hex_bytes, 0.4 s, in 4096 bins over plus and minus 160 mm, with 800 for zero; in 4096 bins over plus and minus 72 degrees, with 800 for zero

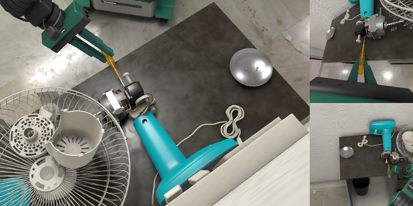R -141 863 464, 62 78 -13, -75 53 -39, 17. Camera 901, 0 94 35, 100 0 0

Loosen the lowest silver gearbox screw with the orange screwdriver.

7FE826803A797FD916EF6
